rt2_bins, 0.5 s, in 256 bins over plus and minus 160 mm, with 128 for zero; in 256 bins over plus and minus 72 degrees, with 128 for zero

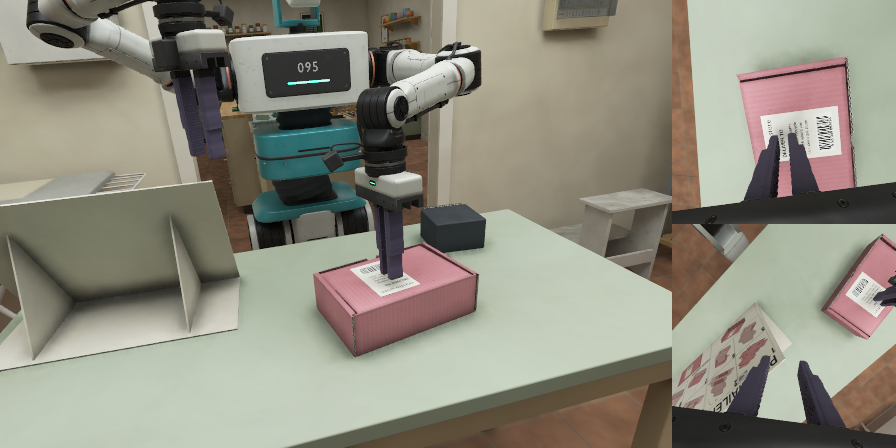R 450 -236 1116, 0 0 -100, 81 59 0, 41. L 563 29 903, 7 1 -100, -98 -17 -7, 13. Base. Camera 1115 -193 1230, -90 22 -38, 26 96 -7

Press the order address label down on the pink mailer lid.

0 128 128 128 128 128 128 174 85 175 160 128 130 128 136 128 128 128
